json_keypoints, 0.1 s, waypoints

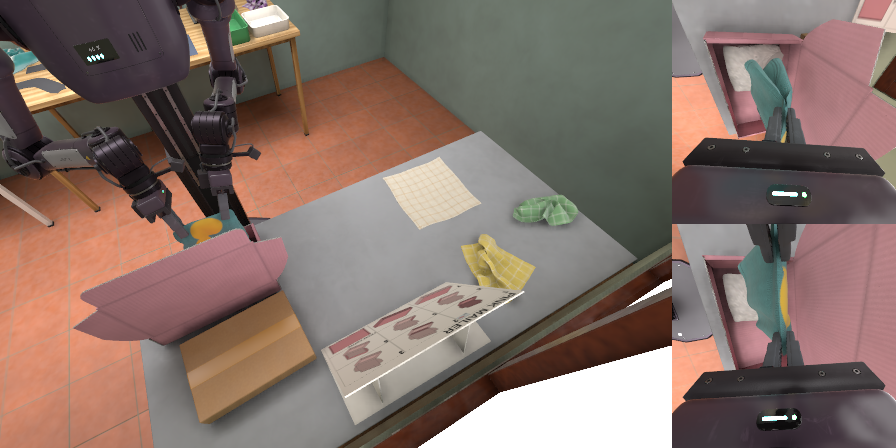R 382 -53 277, 37 13 -92, 93 0 37, 7. L 381 54 280, 36 -28 -89, 93 1 37, 7. Base. Camera 923 122 885, -52 22 -83, 45 89 -4
{"right": {"points": [337.1, -68.6, 387.2, 369.2, -53.4, 271.8, 394.1, -53.3, 281.8]}, "left": {"points": [337.9, 86.8, 386.5, 393.6, 53.8, 284.5, 368.6, 53.7, 274.5]}, "base": [0.0, 0.0, 0.000]}

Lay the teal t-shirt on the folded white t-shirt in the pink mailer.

{"right": {"points": [337.2, -69.2, 387.2, 369.8, -54.0, 272.0, 393.9, -53.9, 281.7]}, "left": {"points": [338.1, 86.3, 386.6, 393.4, 53.3, 284.4, 369.2, 53.2, 274.7]}, "base": [-0.1, 0.0, 0.000]}
